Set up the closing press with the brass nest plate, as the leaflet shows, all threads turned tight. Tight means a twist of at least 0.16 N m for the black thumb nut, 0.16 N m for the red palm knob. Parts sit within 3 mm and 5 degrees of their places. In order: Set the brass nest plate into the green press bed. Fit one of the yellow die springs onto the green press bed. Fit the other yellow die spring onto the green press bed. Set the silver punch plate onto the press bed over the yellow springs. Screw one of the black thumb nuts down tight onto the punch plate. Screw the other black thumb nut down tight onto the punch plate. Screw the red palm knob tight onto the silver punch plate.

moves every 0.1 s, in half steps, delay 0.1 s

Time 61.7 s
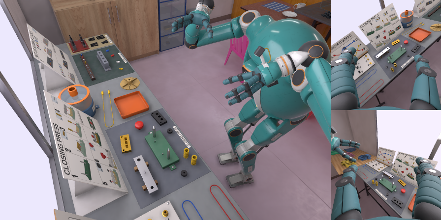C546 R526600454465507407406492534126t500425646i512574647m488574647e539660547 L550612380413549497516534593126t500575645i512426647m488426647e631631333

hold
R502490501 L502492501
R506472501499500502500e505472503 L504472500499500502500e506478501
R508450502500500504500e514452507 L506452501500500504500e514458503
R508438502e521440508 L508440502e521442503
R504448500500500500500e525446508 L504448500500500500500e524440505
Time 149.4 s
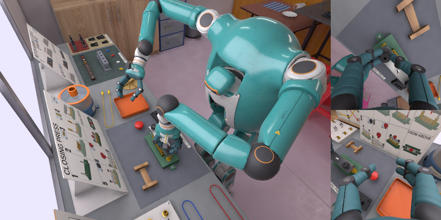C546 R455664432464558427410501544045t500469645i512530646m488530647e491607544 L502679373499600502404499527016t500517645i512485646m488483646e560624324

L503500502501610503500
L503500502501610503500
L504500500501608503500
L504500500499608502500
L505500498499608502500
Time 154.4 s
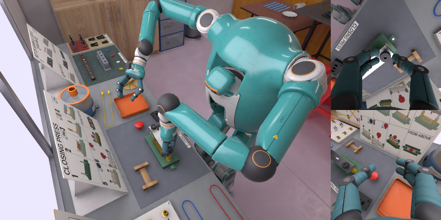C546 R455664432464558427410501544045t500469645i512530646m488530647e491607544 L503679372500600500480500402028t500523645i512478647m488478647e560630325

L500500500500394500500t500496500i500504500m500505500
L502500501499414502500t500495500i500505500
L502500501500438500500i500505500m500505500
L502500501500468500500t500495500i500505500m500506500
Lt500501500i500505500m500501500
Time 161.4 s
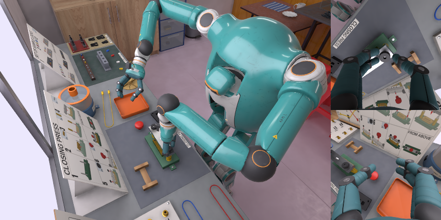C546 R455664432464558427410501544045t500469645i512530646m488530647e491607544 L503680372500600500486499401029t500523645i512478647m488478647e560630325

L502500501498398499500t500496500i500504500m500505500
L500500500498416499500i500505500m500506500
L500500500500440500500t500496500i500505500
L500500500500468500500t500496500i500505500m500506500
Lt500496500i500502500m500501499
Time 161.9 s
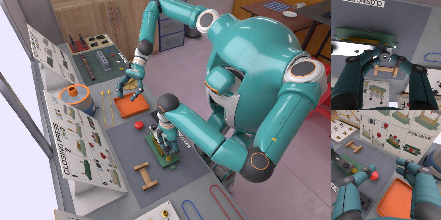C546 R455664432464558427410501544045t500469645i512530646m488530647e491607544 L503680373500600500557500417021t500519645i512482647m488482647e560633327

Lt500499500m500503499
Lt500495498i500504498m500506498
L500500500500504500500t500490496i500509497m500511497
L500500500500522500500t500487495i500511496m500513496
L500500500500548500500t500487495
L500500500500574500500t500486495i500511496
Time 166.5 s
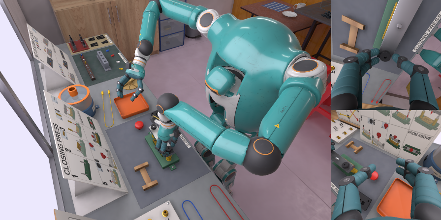C546 R455664432464558427410501544045t500469645i512530646m488530647e491607544 L503680373501600499559500581028t500523646i512478647m488477647e558619324

L498500499499394502500
L498500499499394502500
L500500500499394502500
L499500502500394500500
L500500500500394500500
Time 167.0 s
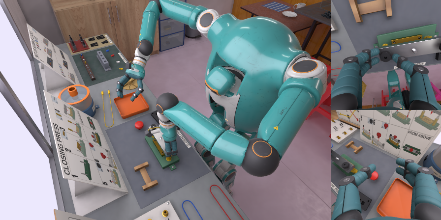C546 R455664432464558427410501544045t500469645i512530646m488530647e491607544 L502680373500600499466501594028t500523646i512478647m488477647e558621324

L498500499497394501500
L498500499497394501500
L498500499499394502500
L501500498500394500500
L501500498500394500500
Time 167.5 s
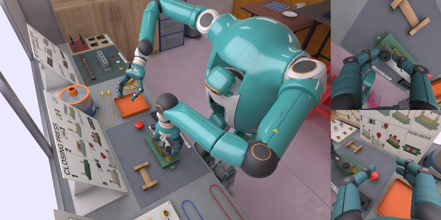C546 R455664432464558427410501544045t500469645i512530646m488530647e491607544 L502680373500600499403501524028t500523646i512478647m488477647e559624325

L501500498497394501500
L500500500497394501500
L500500500500394500500
L501502498500394500500
L501500498497394501500
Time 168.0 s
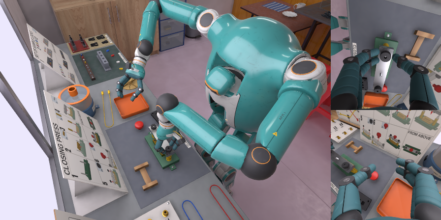C546 R455664432464558427410501544045t500469645i512530646m488530647e491607544 L502680373501600500426500432028t500523646i512478647m488477647e559627325

L502500501497394501500
L500500500499394502500
L500500500499394502500
L502500501500398500500t500495500i500505500m500506500
L502500501500416500500i500506500
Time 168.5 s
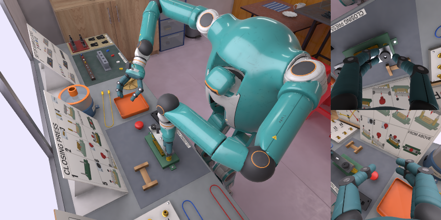C546 R455664432464558427410501544045t500469645i512530646m488530647e491607544 L503680373500600500516500401028t500523646i512478647m488477647e560631326

L500500500500440500500t500495500m500507500
L500500500500468500500t500495500i500506500m500507499
Lt500500499i500503500m500502499
Lt500494498i500504499m500505498
Lt500489495i500508496m500509496
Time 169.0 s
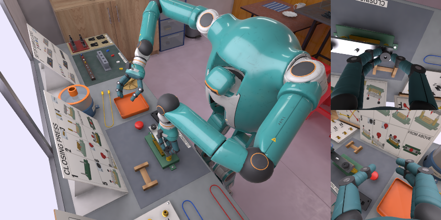C546 R455664432464558427410501544045t500469645i512530646m488530647e491607544 L503680373500600500559500419019t500519646i512484647m488483647e560634327

L500500500498504499500t500483493i500512495m500513495
L500500500500522500500t500477490i500516493m500518493
L500498500500548500500t500477490i500517493m500518493
L500498500500574500500t500477489
L500500500500594500500
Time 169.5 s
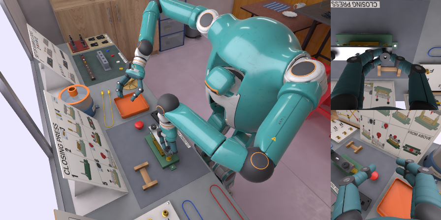C546 R455664432464558427410501544045t500469645i512530646m488530647e491607544 L503680373500600499537499407015t500517645i512485646m488485647e560633326

L500498500502604501500
L500498500500606500500
L499500502500606500500
L499498502500606500500
L500498500501606498500
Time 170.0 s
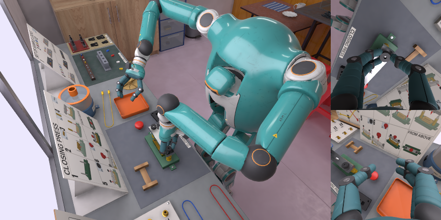C546 R455664432464558427410501544045t500469645i512530646m488530647e491607544 L502680373499600500446499416015t500517645i512485646m488485647e560628325

L500500500501606498500
L500500500500604500500
L502498501502604501500
L502498501502606501500
L502500501500606500500
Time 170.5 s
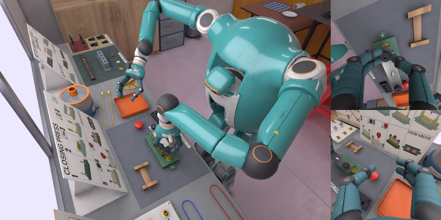C546 R455664432464558427410501544045t500469645i512530646m488530647e491607544 L502680373500600500400500498015t500517645i512485646m488485647e559625324

L502498501500606500500
L502498501500606500500
L500500500500606500500
L500498500502606501500
L502498501503604499500
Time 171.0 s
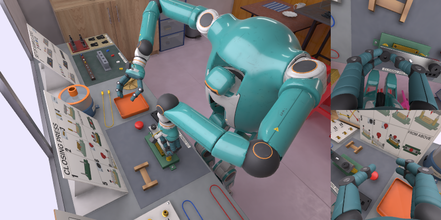C546 R455664432464558427410501544045t500469645i512530646m488530647e491607544 L502680373500600500442500582015t500517645i512485646m488485647e559622324

L503500499501604498500
L501500498500606500500
L501498498502606501500
L501498498502606501500
L501500498500606500500
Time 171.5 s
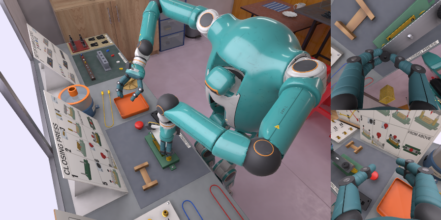C546 R455664432464558427410501544045t500469645i512530646m488530647e491607544 L503680373500600501535499594015t500517645i512485646m488485647e559619324

L501498498500606500500
L501498498501606498500
L501500498501606498500
L500500500502604501500
L500498500502604501500
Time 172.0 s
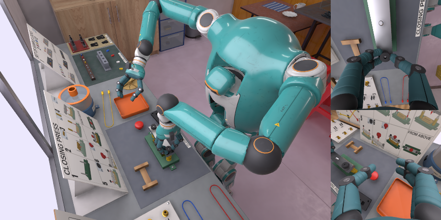C546 R455664432464558427410501544045t500469645i512530646m488530647e491607544 L503680373501600500597499523015t500517645i512485646m488485647e558617324

L500498500500602500500t500483493i500514495m500514495
L500500500500586500500t500494498i500505499m500505499
L500500500501562498500t500501500i500499500m500499500
L500500500501514498500t500502500i500498500m500498500
L500500500500468500500t500503500i500497500m500497500
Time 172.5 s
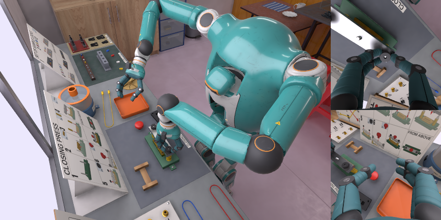C546 R455664432464558427410501544045t500469645i512530646m488530647e491607544 L503680373500600500588500452019t500519645i512483647m488483647e558616324

L502500501500428500500t500504500i500496500m500496500
L502500501498404499500
L500500500498392499500t500501499
L499500502499390502500i500498500m500498500
L499500502499390502500t500501500
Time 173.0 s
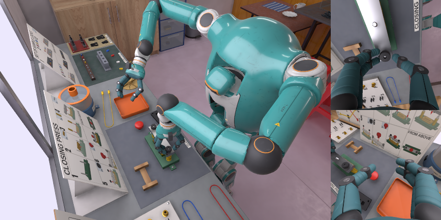C546 R455664432464558427410501544045t500469645i512530646m488530647e491607544 L503680373501600500596499527026t500522645i512479647m488479647e558617324

L499500502500392500500t500501501
L500500500500392500500
L500500500500390500500
L498500499498390499500
L497500501498390499500
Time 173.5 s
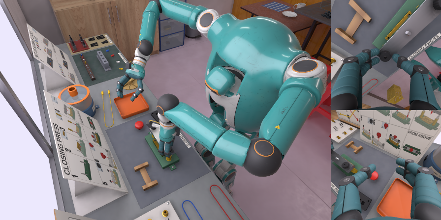C546 R455664432464558427410501544045t500469645i512530646m488530647e491607544 L503680373500600501528499596028t500523646i512478647m488478647e559619324

L497500501500390500500
L500500500499392502500
L500500500497392501500
L500500500498390499500
L498500499500390500500
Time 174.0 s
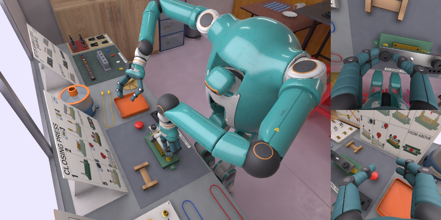C546 R455664432464558427410501544045t500469645i512530646m488530647e491607544 L502680373500600500434500575028t500523646i512478647m488478647e559622324

L498500499500392500500
L500500500500392500500
L500500500500394500500t500495500i500505500m500506500
L500500500498414499500t500494500i500506500
L501500498498438499500t500494500m500507500
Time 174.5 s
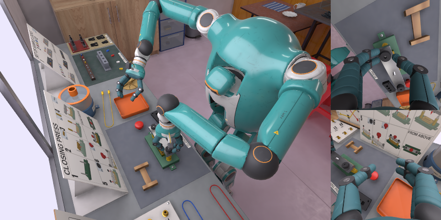C546 R455664432464558427410501544045t500469645i512530646m488530647e491607544 L502680373499600501401500487024t500521646i512480647m488480647e560625324

L501500498500468500500t500499500i500506500m500507500
L501500498500490500500i500501499m500507499
Lt500490496i500507497m500507497
Lt500480492i500513495m500512494
L498500499500504500500
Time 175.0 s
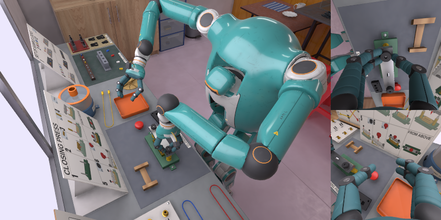C546 R455664432464558427410501544045t500469645i512530646m488530647e491607544 L502680373500600500406500467018t500519646i512484646m488485647e560626325

L500498500500522500500m500512495
L501498498500546500500i500513495m500513494
L501498498500572500500t500482492
L501498498500590500500t500480491i500515494m500515494
L501498498500596500500t500477489i500517493m500516493
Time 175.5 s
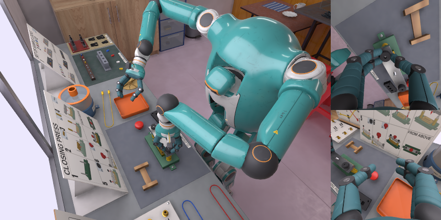C546 R455664432464558427410501544045t500469645i512530646m488530647e491607544 L502680373500600500400500507016t500518646i512484647m488486646e559625325

L501498498502598501500t500476489i500518493m500517493
L501498498502600501500
L501498498499600502500
L501498498499598502500
L501498498500598500500
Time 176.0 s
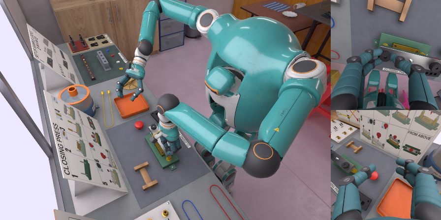C546 R455664432464558427410501544045t500469645i512530646m488530647e491607544 L503680373499600500444500583015t500517645i512484646m488486646e559622324

L501498498500600500500
L501498498500600500500
L501498498502598501500
L501498498502598501500
L500498500500598500500t500482492i500514495m500512495
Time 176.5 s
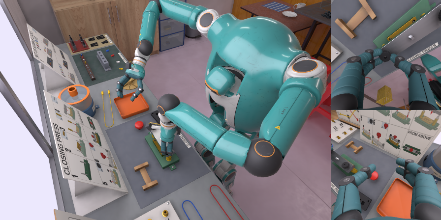C546 R455664432464558427410501544045t500469645i512530646m488530647e491607544 L503680373499600501530500595015t500517645i512484646m488486646e559620323

L500498500500596500500t500483493i500513495m500511496
L500498500500586500500
L500498500500574500500
L500498500501568498500t500482492i500514494m500512495
L499498502501562498500t500480491i500517494m500514495
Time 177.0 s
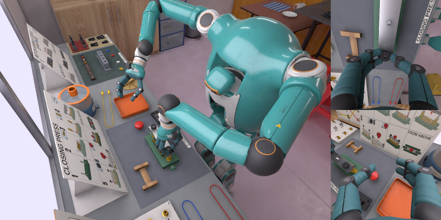C546 R455664432464558427410501544045t500469645i512530646m488530647e491607544 L503680373500600500589500546015t500517645i512483647m488486646e559618323

L499498502500540500500t500478490i500519492m500515494
Lt500477489i500520492
hold
hold
R501502498506492506500t500495500i500505500m500505500 L500498504500494500500t500488495i500511496m500507497
R502506497514484512500 L499498502500486500500t500501500i500501500m500501500
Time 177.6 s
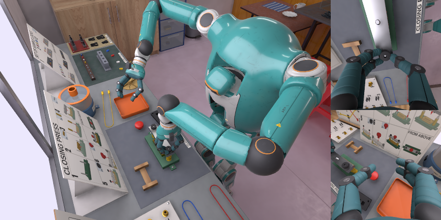C546 R455664432464558427410501544045t500469645i512530646m488530647e491607544 L503680372500600500597500524015t500517645i512483647m488488646e559617323

R506510494526472524500 L499496502500482500500t500502500i500499500m500499500
R508514491537458532500 L500496500500482500500t500503500i500497500m500497500
R510518487544446541500 L502490501t500503500i500496500m500496500
R511520485549438544500 L501484498501494503500t500499500i500500499m500500499
R511520488549434544500 L503480490502492508500t500507500i500493500m500490500
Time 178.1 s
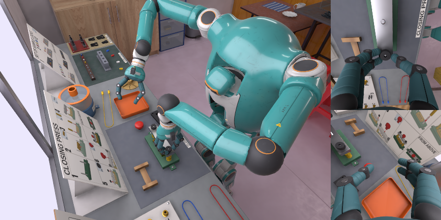C546 R457667429470569434405470511054t500464645i512535646m488535647e486604538 L503679373500600500593500537022t500521646i512480647m488484647e559617323

R512520486548430541500 L506476478504486514500t500510500i500490500m500486500
R511522485547426538500 L511474465506474522500
R512520484545424534500 L513476452509466528500t500506500
R512520484542422531500e472488443 L516480443513460535500
R511520485540420527500e474486440 L516484438516456537500
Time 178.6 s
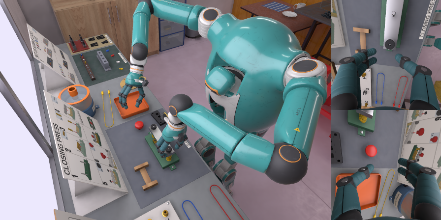C546 R460673426479585452438451438054t500464645i512535646m488535647e479602526 L505673366484599503584512553043t500530646i512470647m488471647e571614315

R511520485539418524500 L517486436520454539500
R511522485538416519500 L516488438522456538500
R509522484535414515500 L516488438525458537500
R509522484533412511500 L516488438529460539500
R512520484531410506500 L516488435531462538500
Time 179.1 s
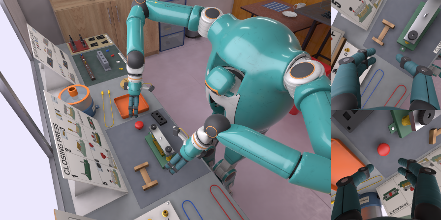C546 R464679422490596474511475404054t500464645i512535646m488535647e472600509 L508669349449586507548522585045t500531646i512469647m488470647e602615306

R511520485529412502500 L516488438534466537500
R510520487525418500500e491504438 L513490445532470534500
R507518488521428500500e496502442 L509492455528476527500
R506512490516448500500 L507494467520482521500
R504508493510466499500 L505494480513490514500
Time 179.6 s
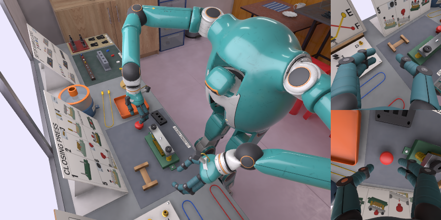C546 R467685419499600495577497436054t500464645i512535646m488535647e470602493 L512665334423563509516506599045t500531646i512469647m488470647e626612307

R501506498504484500500 L502498492506496506500
hold
R500498500500500500500
hold
hold
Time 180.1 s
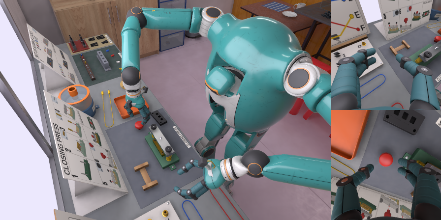C546 R467686418500600500586500449054t500464645i512535646m488535647e470602489 L512664331418557508511501599045t500531646i512469647m488470647e630612307

R500508500t500503500i500497500m500497500
R499516502t500504500
R499528502t500502500
R500534500t500504500i500496500m500496500
R502536501t500500501i500499500m500499500
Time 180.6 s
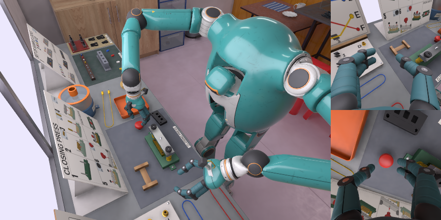C546 R467689419500600500586500448049t500467645i512533646m488533647e470604489 L512664331419557508511501599045t500531646i512469647m488470647e630612307

R500532500t500504500i500496500m500496500
R500524500t500505500i500495500m500495500
R500514500
R500506500t500505500i500495500m500495500
Rt500505500i500495500m500495500
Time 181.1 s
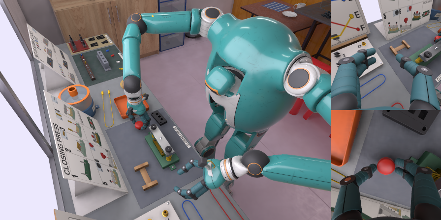C546 R467696419500600500586500448039t500472645i512527646m488527647e470609487 L512664331419557508511501599045t500531646i512469647m488470647e630612307

Rt500500501i500495500m500495500
Rt500501500i500499500m500499500
Rt500507498i500497499m500496499
Rt500513496i500493498m500493498
Rt500516495i500490497m500489497
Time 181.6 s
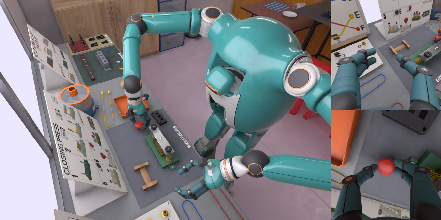C546 R467696419500600500586500448034t500473646i512525647m488525647e470609487 L512664331419557508511501599045t500531646i512469647m488470647e630612307

Rt500514495
Rt500514496i500488497m500488497
R501490498500496500500
R505478496500488500500
R509458489499472502500
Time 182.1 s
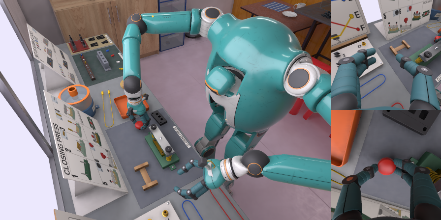C546 R467696419500600500586500449032t500475645i512524646m488525647e470609487 L512664331419557508511501599045t500531646i512469647m488470647e630612307

R514440483500454500500
R521422475500432500500e502454488
R525414468500416500500e504452481
R530420462498410499500e506460473
R537434454498408499500
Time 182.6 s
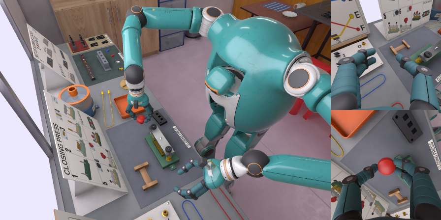C546 R472679413499600500600501497032t500475645i512524647m488524647e470599485 L512664331419557508511501599045t500531646i512469647m488470647e630612307

R546456448500408500500
R549478441500410500500
R555494435500412500500e510504430
R556504433498416499500e513508427
R551510442498428499500e516512435
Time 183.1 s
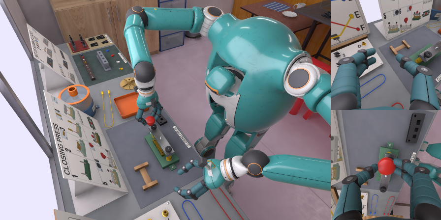C546 R484668399500600500569500572032t500475645i512524647m488524647e472596471 L512664331419557508511501599045t500531646i512469647m488470647e630612307

R541510452498442499500
R527510469498460499500
R514512483500478500500
R506506494499490502500
hold
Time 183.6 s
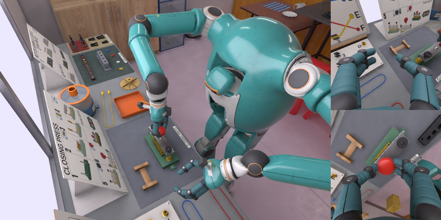C546 R494671387500600500528500596032t500475645i512524647m488524647e476599459 L512664331419557508511501599045t500531646i512469647m488470647e630612307

L500500500
R500500500
hold
R499504497501500498500
R497506496503500499500
R499508497
